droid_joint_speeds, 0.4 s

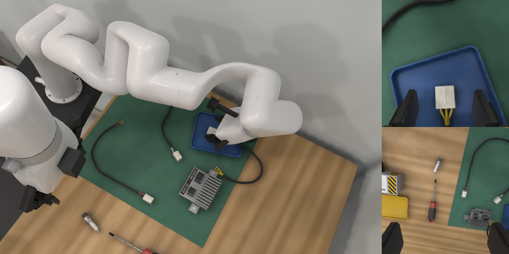R joints 38 -1 4 81 0 101 -138, 390 -34 342, 0 0 -100, 0 100 0, 89. L joints -162 -69 126 30 39 125 162, 615 295 50, -55 9 -83, 16 99 0, 60. Camera 628 -147 934, -9 43 -90, 94 33 7

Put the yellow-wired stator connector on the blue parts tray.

[0.00, 0.00, 0.00, 0.00, 0.00, 0.00, 0.00, 0.00, 0.03, 0.27, 0.33, 0.18, -0.38, 0.00, 0.02, 0.00]
